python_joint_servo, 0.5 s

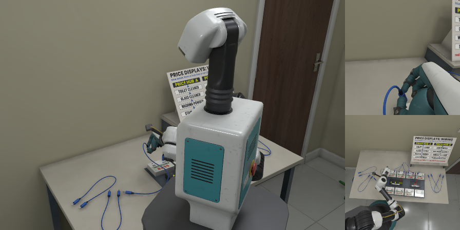R joints -17 32 118 -15 -61 95, 418 -412 138, 53 8 -85, 43 -88 19, 2, tips 17 34 106, 19 57 108, 6 45 62, -10 43 56, -22 42 51. Torso joints 430. Base. Camera -216 695 899, 38 -82 -42, -90 -43 2
arm.servo_j([-0.301, 0.554, 2.053, -0.257, -1.067, 1.664])
arm.gripper.move(0.002)
arm.move_thumb(0.017, 0.034, 0.106)
arm.move_index(0.019, 0.057, 0.108)
arm.move_middle(0.006, 0.045, 0.062)
arm.move_ring(-0.010, 0.043, 0.056)
arm.move_little(-0.022, 0.042, 0.051)
torso.move(0.430)
base.move(0.000, 0.000, 0.000)

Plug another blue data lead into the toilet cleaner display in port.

arm.servo_j([-0.272, 0.502, 1.927, -0.407, -1.040, 2.059])
arm.gripper.move(0.000)
arm.move_thumb(0.018, 0.038, 0.104)
arm.move_index(0.019, 0.052, 0.105)
arm.move_middle(0.007, 0.045, 0.062)
arm.move_ring(-0.010, 0.042, 0.056)
